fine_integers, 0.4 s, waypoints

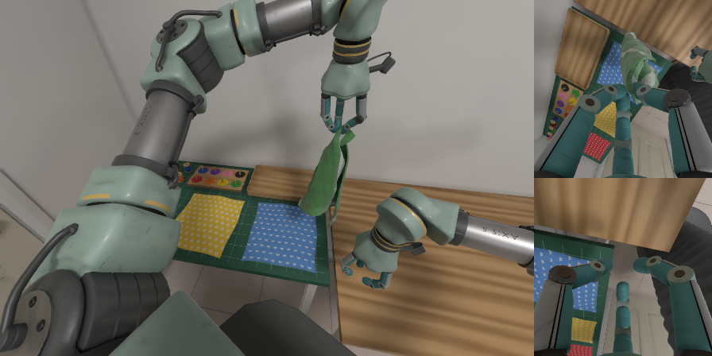R 433 15 930, 1 7 -100, -99 -15 -2, 30, tips 0 -23 147, 20 12 147, -20 11 147. L 551 191 1235, 24 3 -97, -11 -99 -6, 2, tips 0 17 147, 6 -1 149, -4 -2 149. Base. Head 37 39. Camera 97 53 1440, 61 47 -63, 61 -80 0
43323,1452,93028,-23361,20129,593,2980,0,-2288,14678,1984,1163,14667,-1980,1133,14666,55117,19084,123478,-30684,1756,-3723,223,0,1682,14662,563,-51,14867,-426,-239,14898,0,0,0,6504,6818

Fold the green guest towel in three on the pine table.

43311,1229,93032,-23354,20125,605,2964,0,-2288,14683,1974,1171,14718,-1956,1161,14691,55095,18765,123540,-30659,1766,-3728,1885,0,-106,13762,-2189,1282,12757,2236,1280,12770,-209,-6971,-1773,6488,6824
